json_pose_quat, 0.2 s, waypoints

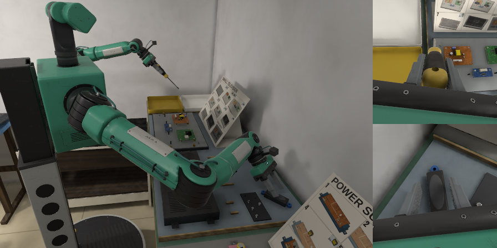R 648 -567 60, 26 -66 -71, -93 -36 -1, 46. L 588 359 300, 62 -35 -70, -51 -86 -1, 33. Base. Camera -14 -1014 684, 45 78 -45, 87 -49 3
{"right": {"position": [0.648, -0.567, 0.060], "rotation": [0.211, 0.760, -0.525, 0.319], "gripper": 0.046}, "left": {"position": [0.588, 0.359, 0.300], "rotation": [0.095, 0.889, -0.245, 0.374], "gripper": 0.033}, "base": [0.000, 0.000, 0.000]}

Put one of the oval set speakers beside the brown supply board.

{"right": {"position": [0.648, -0.567, 0.032], "rotation": [0.209, 0.763, -0.524, 0.316]}, "left": {"position": [0.587, 0.359, 0.300], "gripper": 0.000}, "base": [0.000, 0.001, 0.000]}
